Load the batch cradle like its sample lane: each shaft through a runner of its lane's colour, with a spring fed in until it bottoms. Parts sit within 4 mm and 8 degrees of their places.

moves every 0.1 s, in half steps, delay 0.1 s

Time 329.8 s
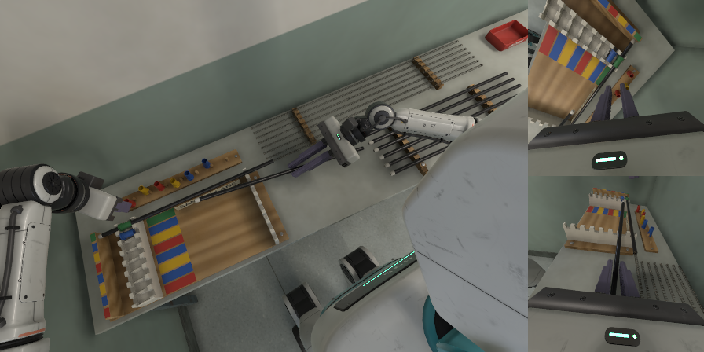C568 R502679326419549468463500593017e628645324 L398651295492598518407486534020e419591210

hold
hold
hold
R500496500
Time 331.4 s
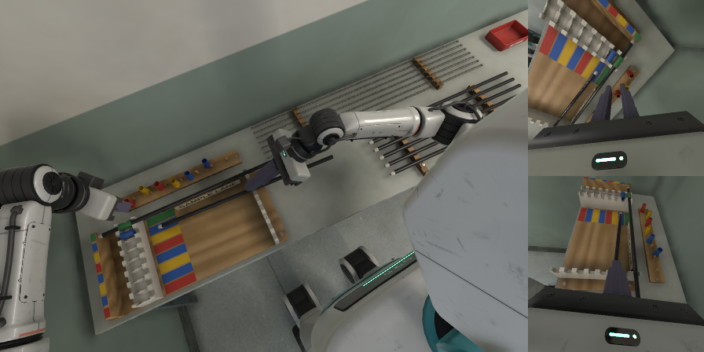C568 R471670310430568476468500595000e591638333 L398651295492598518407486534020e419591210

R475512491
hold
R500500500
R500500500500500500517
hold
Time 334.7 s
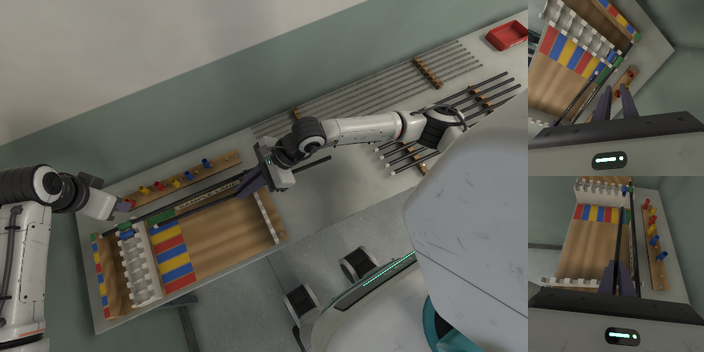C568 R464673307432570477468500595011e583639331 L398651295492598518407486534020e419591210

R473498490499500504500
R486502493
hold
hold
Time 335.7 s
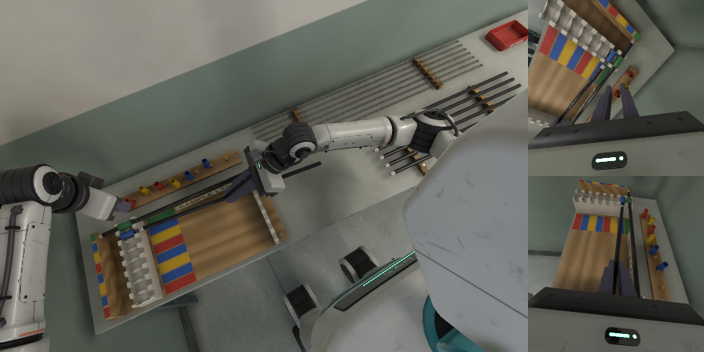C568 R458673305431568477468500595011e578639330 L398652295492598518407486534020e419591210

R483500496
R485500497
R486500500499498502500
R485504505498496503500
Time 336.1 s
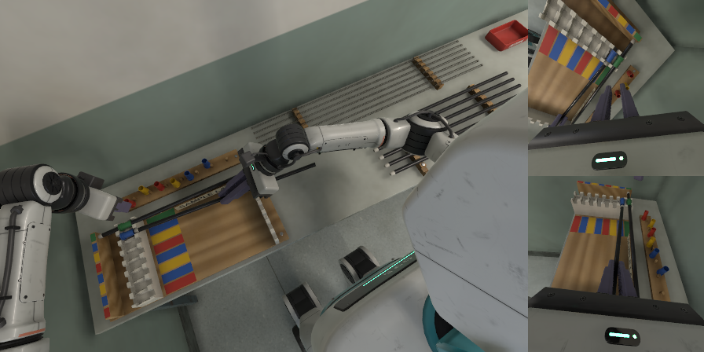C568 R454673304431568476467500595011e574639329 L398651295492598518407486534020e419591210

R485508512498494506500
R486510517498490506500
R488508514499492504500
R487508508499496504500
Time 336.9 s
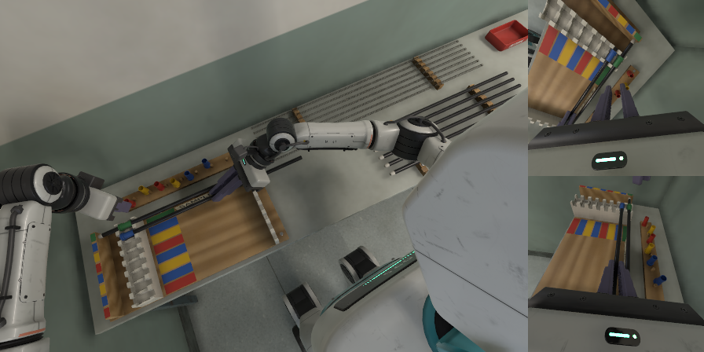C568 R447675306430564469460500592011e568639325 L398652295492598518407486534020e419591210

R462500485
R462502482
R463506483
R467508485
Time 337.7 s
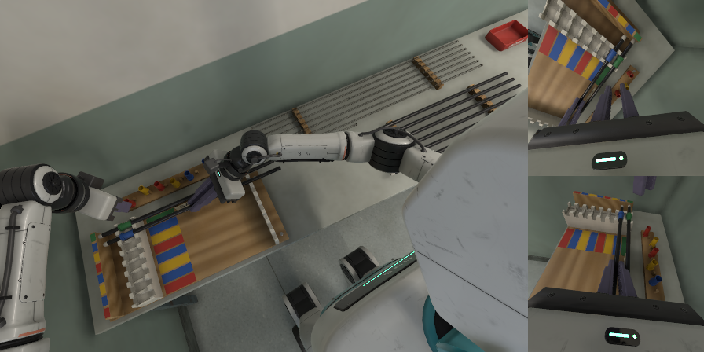C568 R432676300429564469460500592011e554637318 L398651295492598518407486534020e420591210

R491500496
hold
hold
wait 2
R497500501500500500510 L500500500500500500508
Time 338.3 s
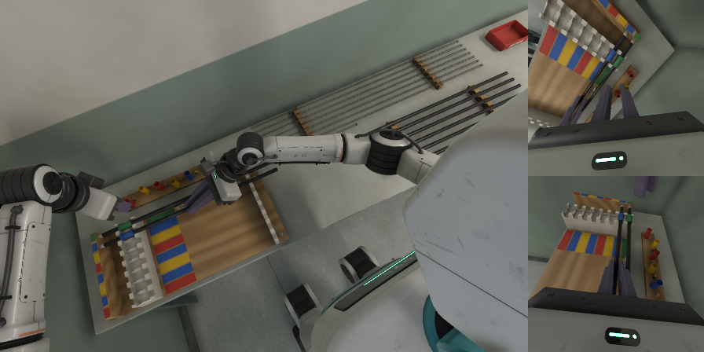C568 R431676299430564469460500592011e553637317 L398651295492598518407486534020e419591210

R497500501500500500506
R498500499
hold
hold
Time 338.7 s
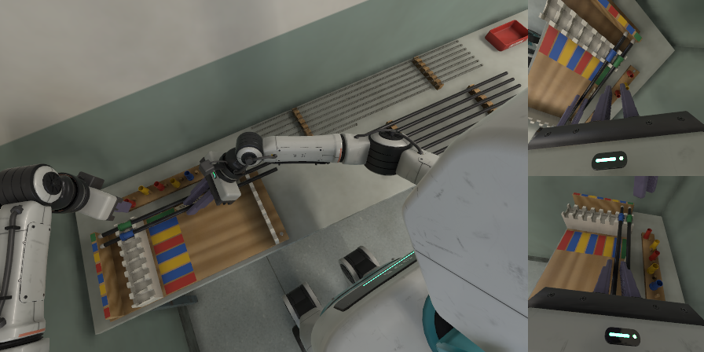C568 R431676299430564469460500592017e553637317 L398651295492598518407486534028e419591210

hold
R503490502 L503502502503498499500
R508470503 L508506505506494499500
R523456513 L514512512511486498500
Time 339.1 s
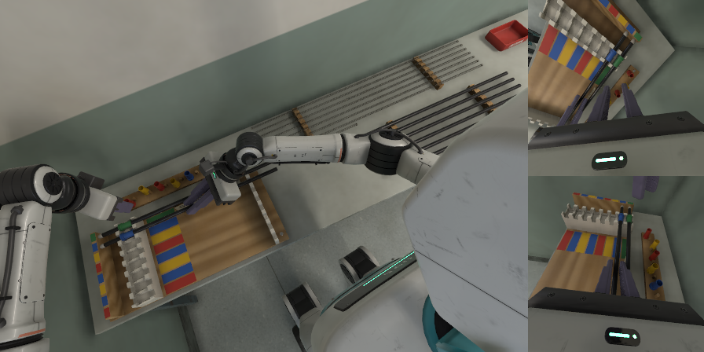C568 R431674299430564469460500592017e554636318 L399652296492598519407486533028e419592209

R546454525503500499500 L521518519517478497500
R572464540504500501500 L530522524522472495500
R595486553504500501500 L538526530528466494500
R607500559506500502500 L540532534532460492500
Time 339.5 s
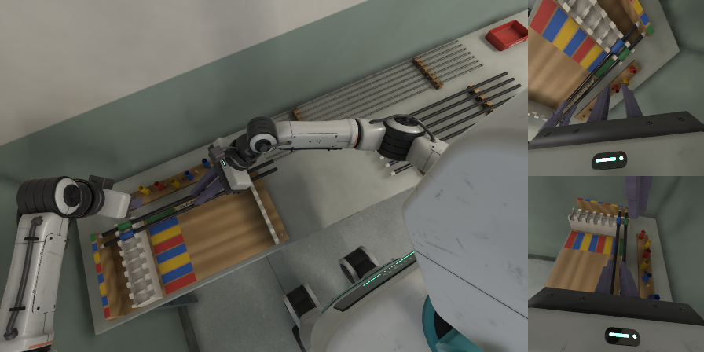C568 R443666306429565472461497592017e568634328 L404656300490594532402485513028e419595203

R609504560507498500500 L542534535533458493500
R609504560507498500500 L541530532533460493500
R611504561507500500500 L538526530532464492500
R611504561507500500500 L533524526528468494500
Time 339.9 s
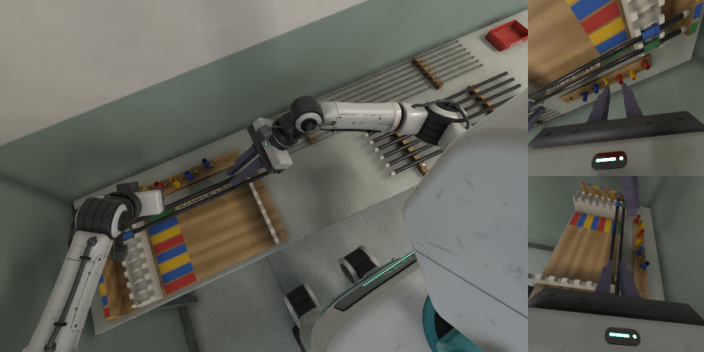C568 R468666320428565476461491592017e593636335 L413663308482585550402491480028e418600199

R609504560507498500500 L526524522523472494500
R610504562507498500500 L518528519518480495500e500506512
R610504562507500500500 L507538519509488497500e498510521
R611504561507500500500 L501538517504494498500e498516521
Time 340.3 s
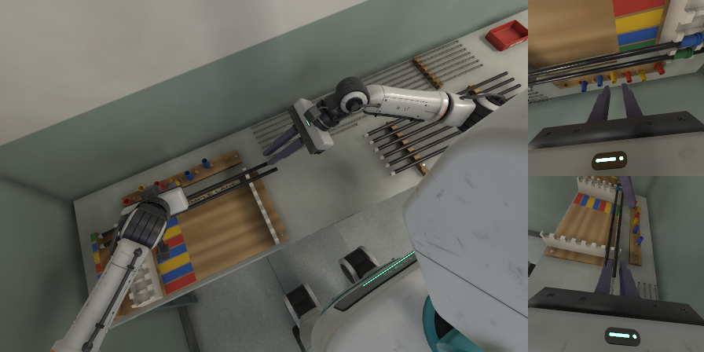C568 R492667333428567480461485591017e617634334 L419669312475577559408499462028e418603202

R609504560507500500500 L496532509e500510514
R608504561506500502500 L498518503
R608502561506500502500 L499504502
R608502561507500500500
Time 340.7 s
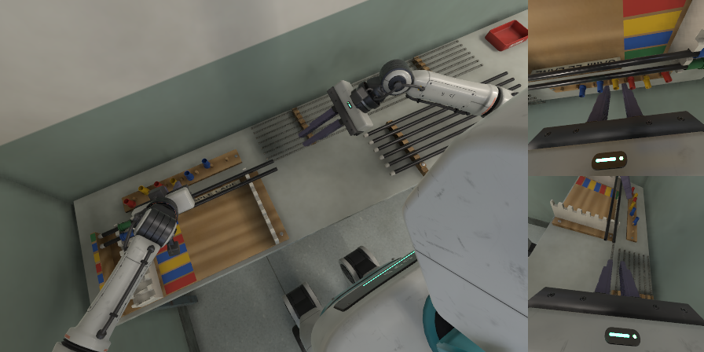C568 R517667347427567484462480590017e637629327 L418675314475577559408500460028e418604204

R608502561507500500500
R608502561507498500500
R606502560507500500500
R595508553507500500500
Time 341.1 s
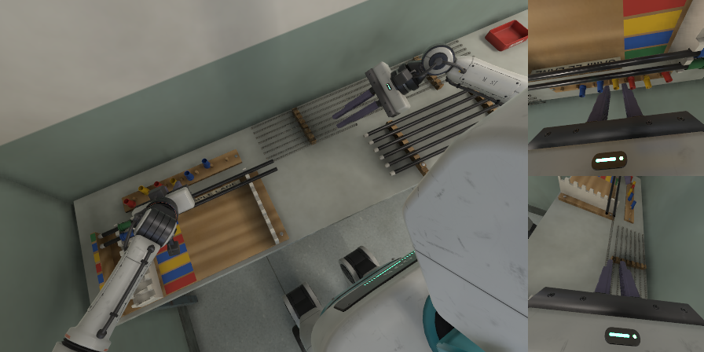C568 R541667361427567488461474589017e650623320 L418675314475577559408500460028e418604204

R578516542507500500500
R548528525
R509544504
R488546492501500498500
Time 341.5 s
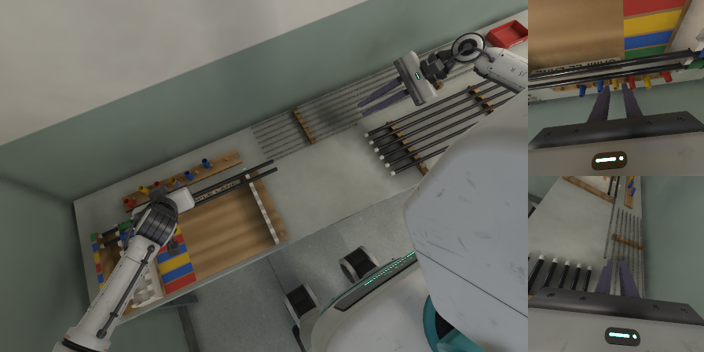C568 R556672368426567490462471588017e653622317 L418675314475577559408500460028e418604204

R487536491
R492520495
R495508497
hold
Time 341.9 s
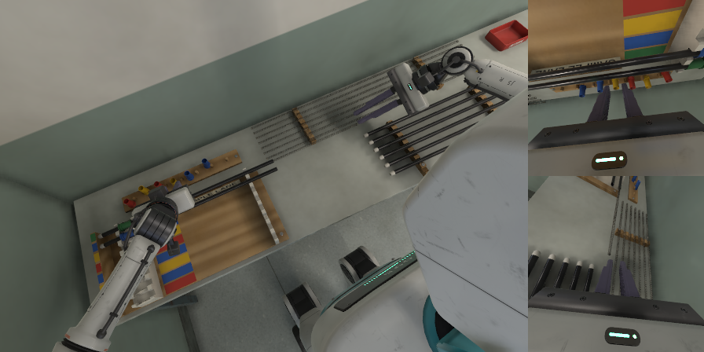C568 R553679367427568491462471588017e652624318 L418675314475577559408500460028e418604204

hold
hold
hold
R498502499507500504497 L497512508
R495506497514500507500 L494524513
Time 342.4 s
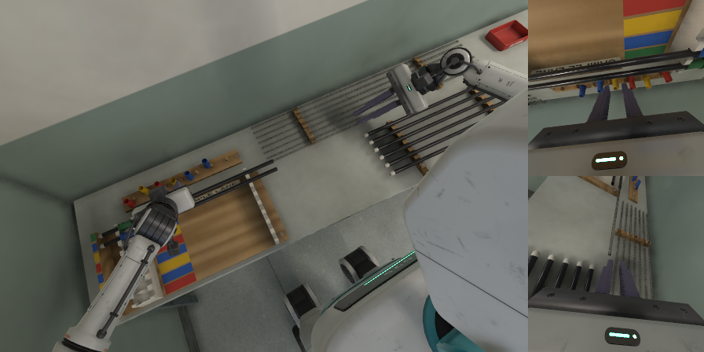C568 R553679367426567492462468587017e653624317 L418676315475577559408500460028e418604205

R491510496522500510500 L492530516
R489512495530500513500 L492528516502500501500
R491512496528500511500 L496524514
R491510499522500510500 L495522511
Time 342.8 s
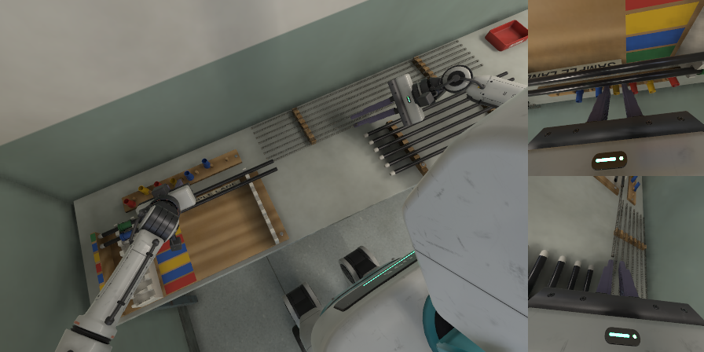C568 R551681366421561505465449579014e657622313 L416682318474576559408500460028e418607209

R484512499514500507500 L495518511
R478516500 L496514507
R480516501502500501500 L498506503
R483512503
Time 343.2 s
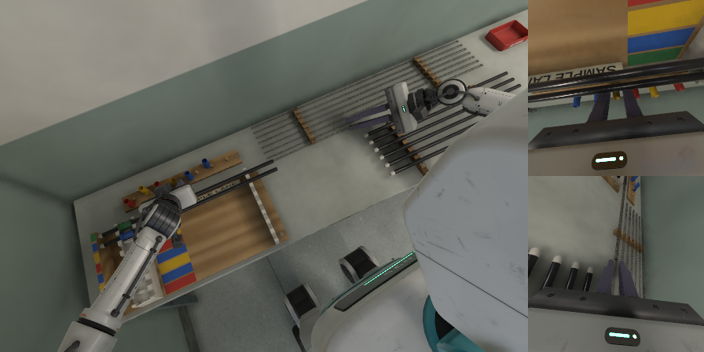C568 R546684366419558509467442575014e656625313 L416685320474576559408500460028e418608211

R490508501
L500500500
hold
hold
R500500500500500500486 L500500500500500500484
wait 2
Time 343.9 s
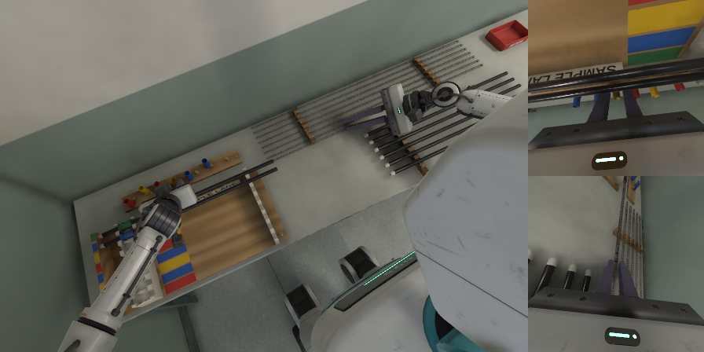C568 R545685366419558509467442575014e656626313 L416685320474576559408500460028e418608211

hold
hold
hold
R506490502 L500488500
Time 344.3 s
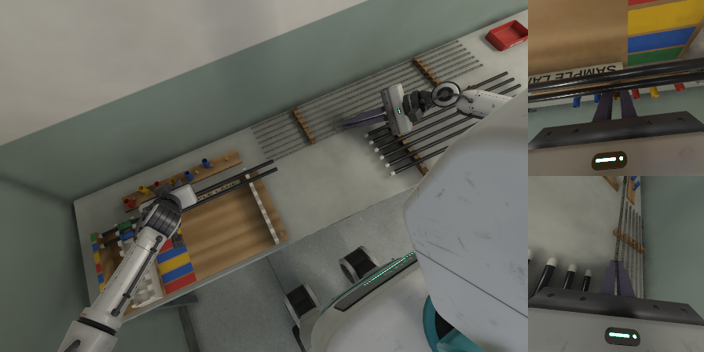C568 R545685366419558509467442575006e656626313 L416685320474576559408500460016e418608211

R516474508 L500468500
R527456513 L499448497497502501500
R534442517e509480497 L497438493492506502500e500464493
R536440514495500497500e516460494 L492446483483514508500
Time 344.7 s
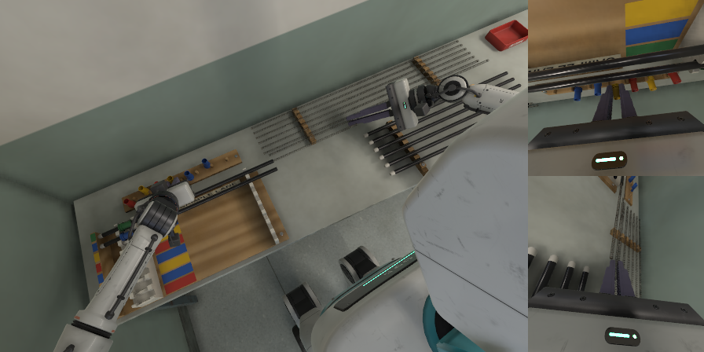C568 R550678368419558509467442575006e659622312 L416677320475577558408499461016e418604209

R537450510487500494500 L488464468471524512500
R529464500478500490500 L481478456459532516500
R520488484465500484500 L478478450452540519500
R515500474457500481500 L477474444449544519500
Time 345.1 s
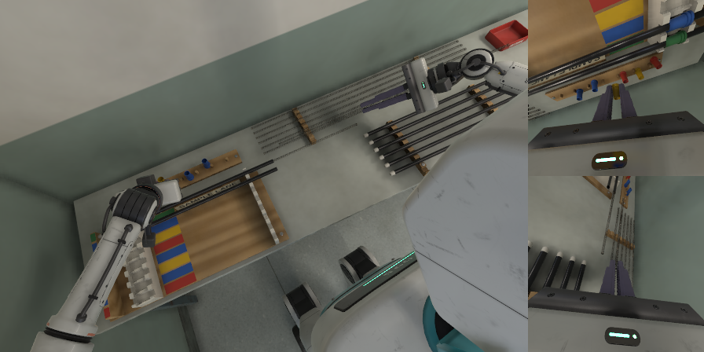C568 R557669369422563501464455582006e658617313 L412669312477587543403482483016e419596210

R514504471454500479500 L475474443446544520500
R513502473454500479500 L472476444445544521500
R513502473455498480500 L471482443447546523500
R513500473460498481500 L471490443448546521500
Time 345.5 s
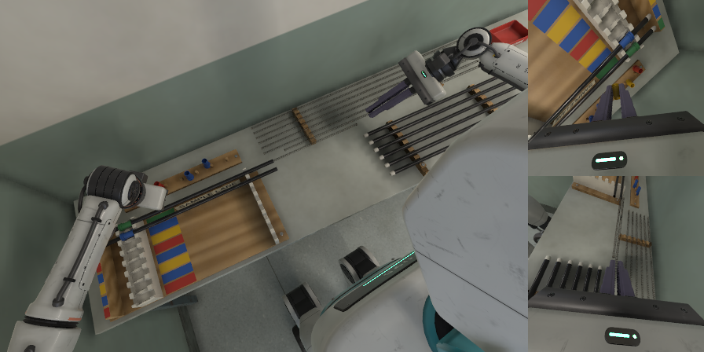C568 R560669363433570477460492591006e651622320 L406663299473595514409470527016e420590216

R511498476465500484500 L470496444448544521500e511478531
R506508480474500488500 L469500446448544521500
R495524482484500492500 L467502448448542521500
R485530483491500496500 L470504451452540519500
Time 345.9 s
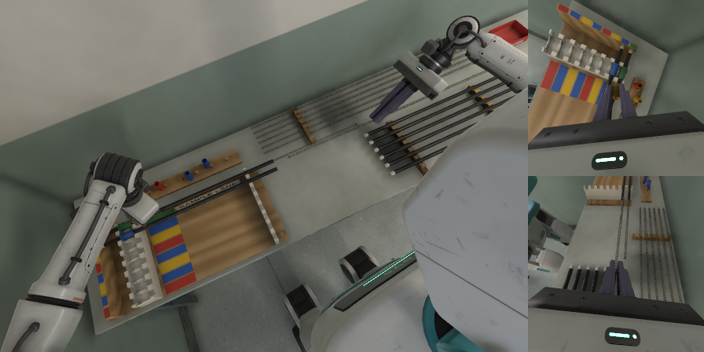C568 R562670358440570460461518590006e645625324 L400662287458590489430476567016e422587222

R481528485 L474504456457536518500
R481518490 L478502464464532515500
R481508492 L483500472471526512500
R487502494 L487508477477518509500
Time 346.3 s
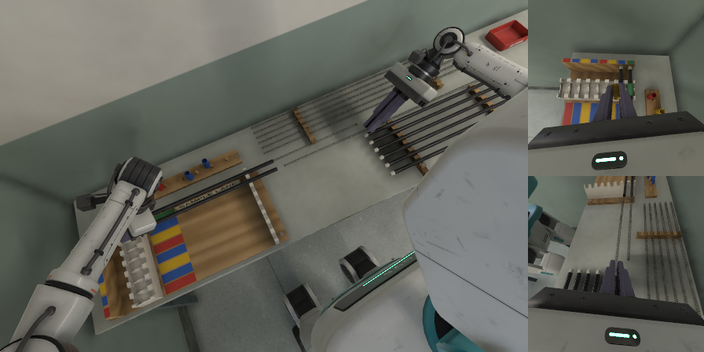C568 R557675355441569458461521590006e643627324 L394663278443578475453493588016e423587224

L491520485484512506500
L494528494
L498528499499502502500
L500520500500502500500e501502506
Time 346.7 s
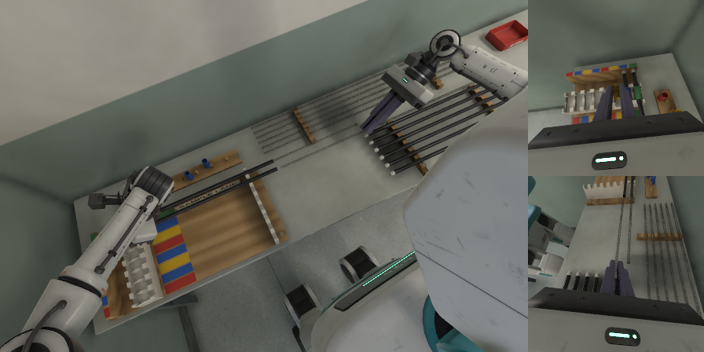C568 R556675354441569458461521590006e643627324 L392667275438573472460500591016e423589225

L502510501
hold
hold
hold
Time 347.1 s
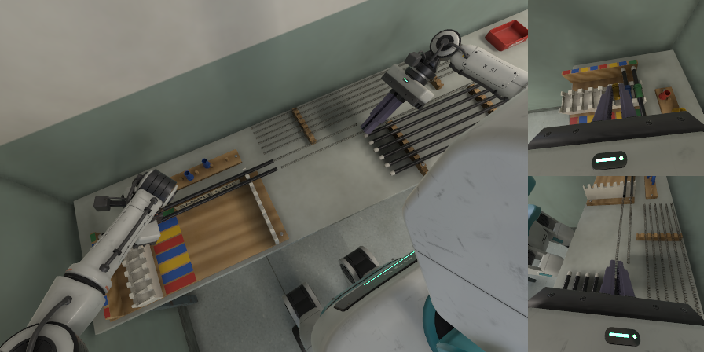C568 R556675354441569458461521590006e643627324 L392669275437573473460500592016e423589226

hold
R496500499
R493500500
R491498499
R491498499
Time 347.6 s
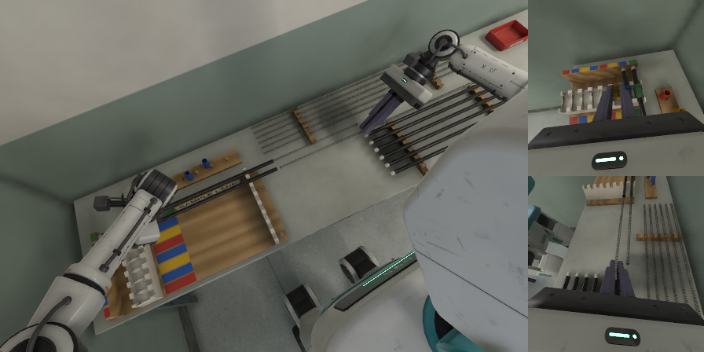C568 R555675354441569458461521590006e643628324 L392669275437573473460500592016e423589226

R491500496
R491500496
R491500496
R491500496
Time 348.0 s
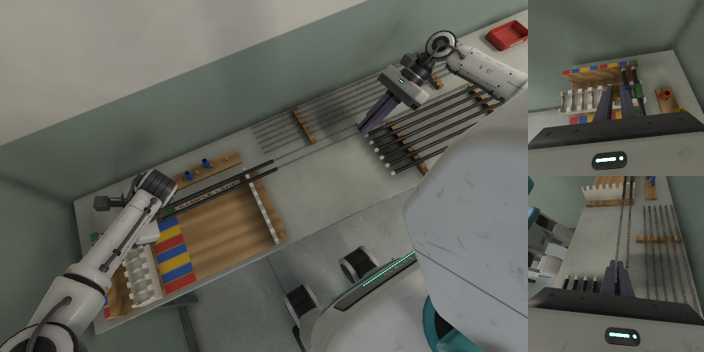C568 R553675353441569458461521590006e642628325 L392669275437573473460500592016e423589226

R493500496
R495500497
hold
hold
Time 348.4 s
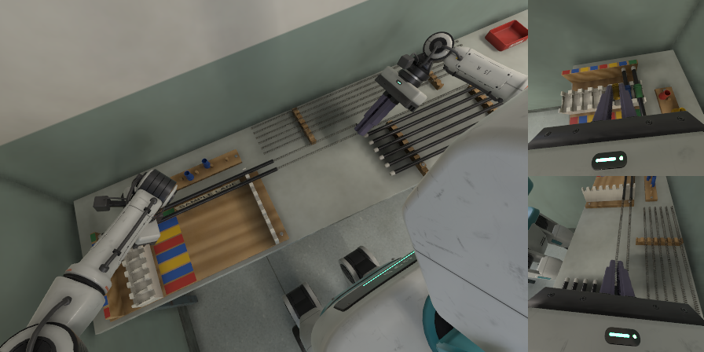C568 R552675353441569458461521590006e642628325 L392669275437573473460500592016e423589226

hold
R481500492 L500502500
R460500484 L500506500
R441500473 L500510500
R428500467 L500512500
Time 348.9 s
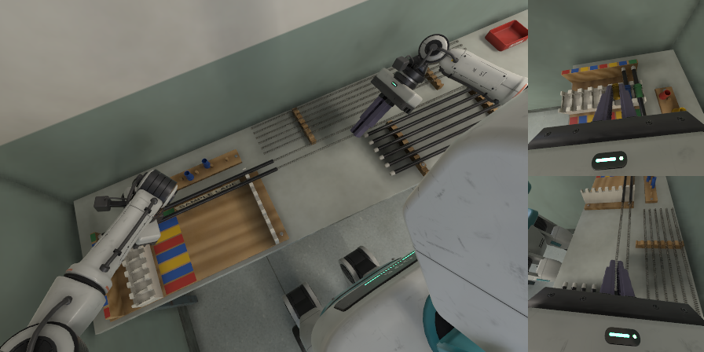C568 R546675350441569458461521590006e638630326 L392670275437573473460500592016e423589226

R414500463 L500508500498498506500
R405500459 L500506500496498509500
R401500457 L500504500494500513500
R402498457e442510519 L500504500494500513500
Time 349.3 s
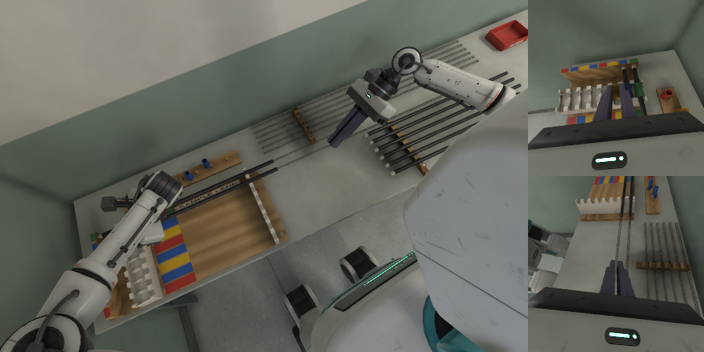C568 R526676341441569458461521589006e627634330 L392672275434569471460500591016e424591230

R403498458e436510518 L502506501496500509500
R405500459 L500508500498500506500
R414500463 L500508500
R427500469 L500508500
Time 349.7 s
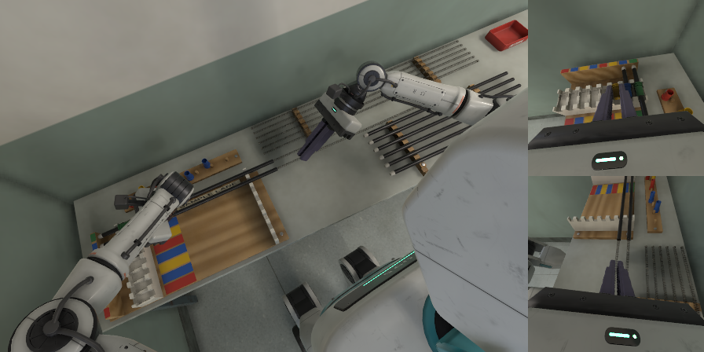C568 R505676332442569458461521589006e612637333 L392673275430564469460500591016e425592233

R450500477 L502506501
R471500486
R486498496
hold
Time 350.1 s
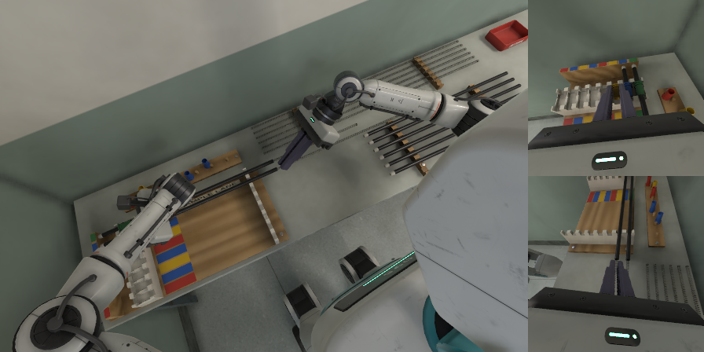C568 R495675328441569458461521590006e606637334 L393674275429564469460500591016e425593233

R500500500
hold
R500500500500500500511 L500502500499500497510
L500502500499500497504
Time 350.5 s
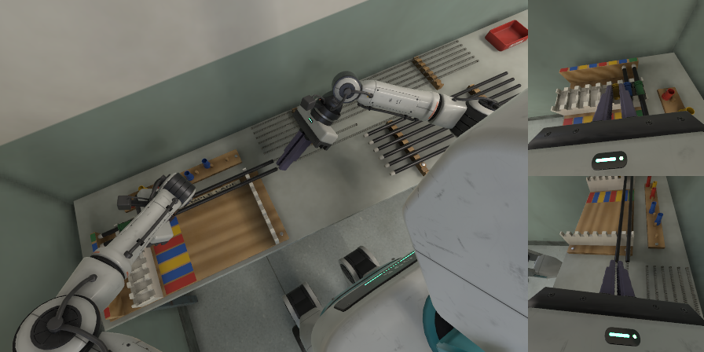C568 R495675328441569458461521590006e606637334 L393674275430564469460500591016e425593233

hold
hold
L499502502
hold
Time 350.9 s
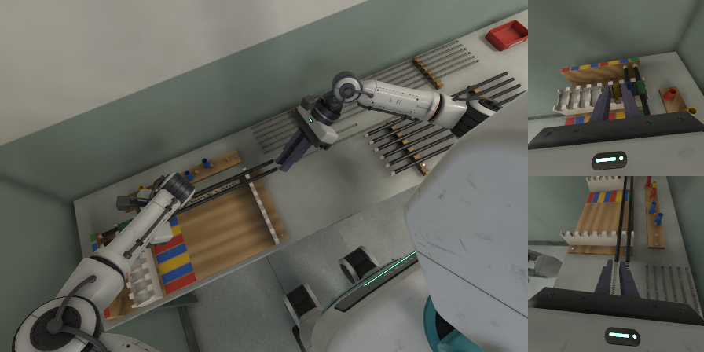C568 R495675328441569458461521590017e606637334 L393674275430564469459500591020e425593233

R503500502 L499498502
R521500509 L499478502
R541500517 L499456502503500499500
R567500529 L504448505511494495500
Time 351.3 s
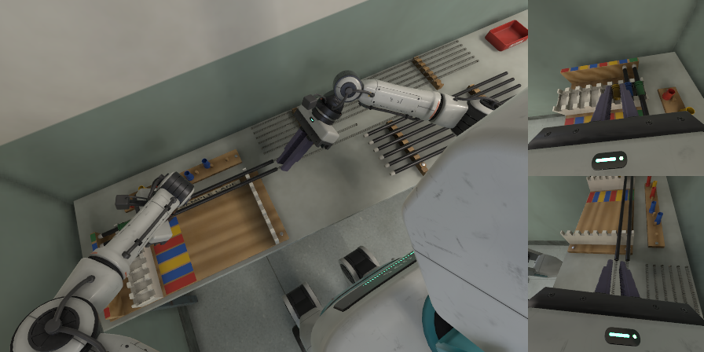C568 R498675329441569458461521590017e610637334 L393671275430565469460500591020e425590231

R587502538 L507454507519484486500
R595502541 L510466514530474476500e493480464
R595500541 L514476519541466470500e491484456
R595500541 L518480524546464466500
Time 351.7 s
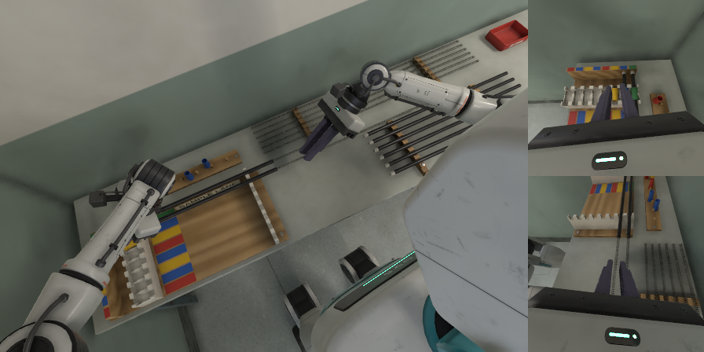C568 R517675338441569458461521590017e625634331 L395662278444579473446490583020e423586223

R597502542 L519478526549464465500
R597502542 L516476527546464466500
R593502540 L514476526542466468500
R583500538 L512478525538470472500
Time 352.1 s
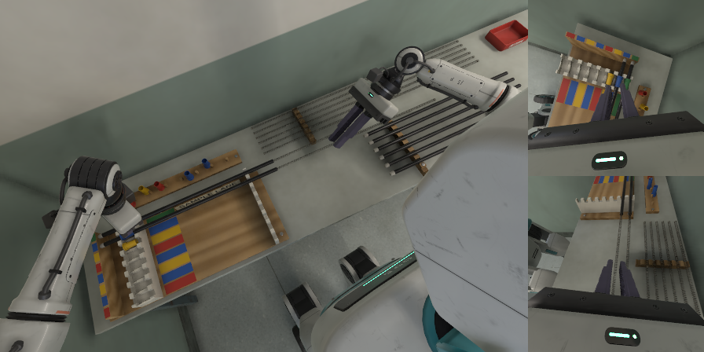C568 R539676347441569458461521590017e638630327 L398657283473596493421482559020e420588212

R570500529 L510480521533474476500
R549502520 L508484517526480481500
R527502513 L506488513522484485500
R513500506 L503492509514490490500
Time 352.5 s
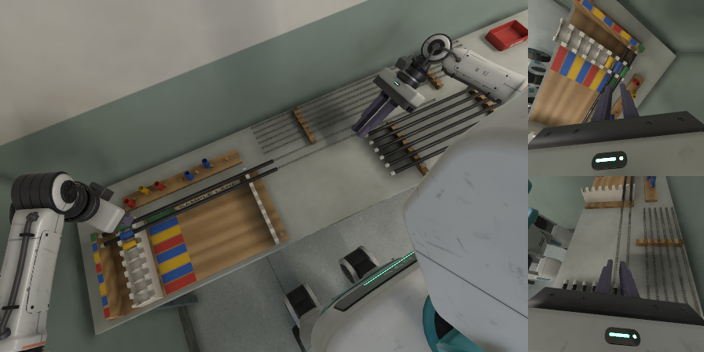C568 R552676353441569458461521590017e642628325 L401652288489599513409484539020e419590204

L502496504506494494500
R500500500 L501498503504498498500
hold
L500500500500500500500
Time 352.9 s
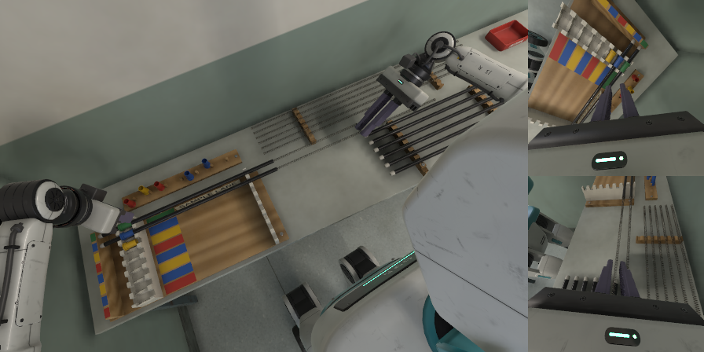C568 R553676353441569458461521590017e642628325 L401651289492598518407486535020e419591203

hold
R500500500500500500483
hold
hold
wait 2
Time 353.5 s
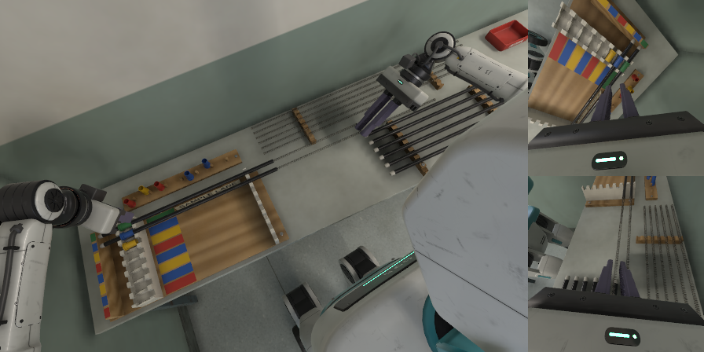C568 R553676353441569458461521590006e642628325 L401651289492598518407486534020e419591203

hold
R496500499
R481500492
R459500483
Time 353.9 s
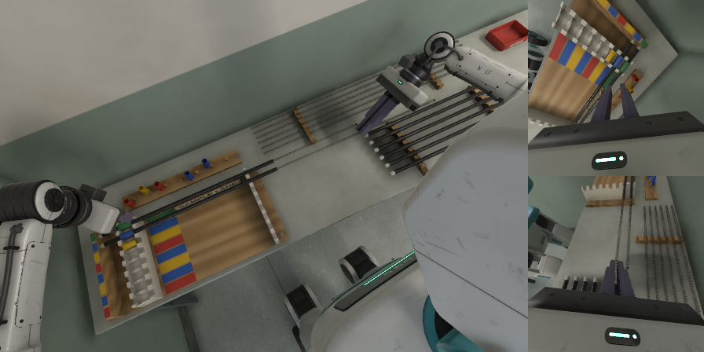C568 R551676352441569458461521590006e641629325 L401651289492598518407486535020e419591203

R435500472
R414500463
R407500460
R405500459
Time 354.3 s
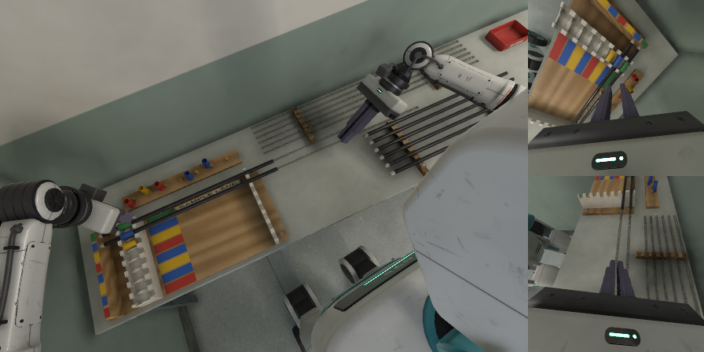C568 R534676345442570458461521590006e633632328 L401651289492598518407486535020e419591203

R404498456e450512518
R406498457
R407498460
R408500461
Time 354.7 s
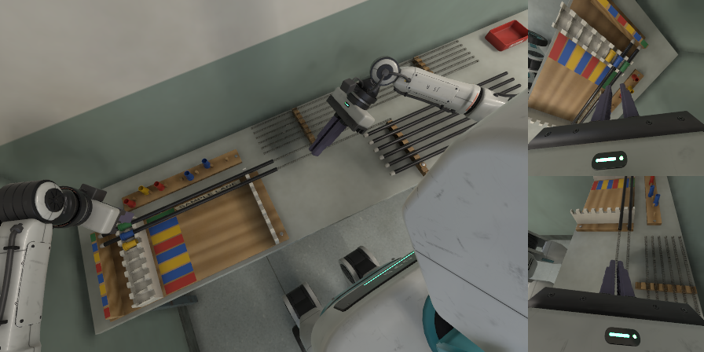C568 R513675336442570458461521590006e620635332 L401651289492598518407486534020e419591203

R419500466
R435500472
R455500480
R471500486
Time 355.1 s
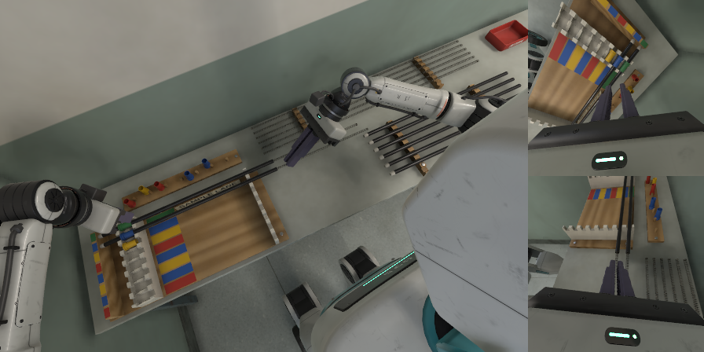C568 R498675329441569458461521590006e608637334 L401651289492598518407486535020e419591203

R481500492
R484500495
R492500497
hold
